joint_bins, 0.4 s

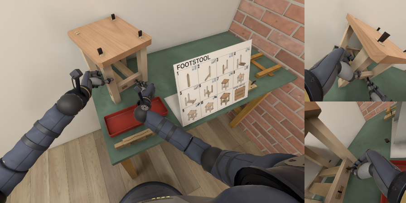R joints 19 7 -43 86 -51 -61 155, 643 -78 77, 88 36 -31, 37 -93 -3, 0, tips 15 38 124, 16 54 125, 7 45 64, -10 43 56, -22 41 51. L joints 31 34 -45 107 7 -42 115, 619 65 182, 43 -80 -42, -88 -47 0, 18, tips 15 -24 124, 15 -69 125, 6 -45 63, -10 -42 56, -22 -42 51. Torso joints 664. Base. Head -14 54. Camera 122 -18 627, 58 -14 -80, -24 -97 0

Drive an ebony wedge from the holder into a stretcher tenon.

135 125 129 131 148 114 100 1 128 128 128 128 128 128 128 128 128 128 128 128 128 128 128 128 128 128 128 128 128 128 6 128 128 128 128 128 128 128 128 128 128 128 128 128 128 128 128 128 128 128 128 128
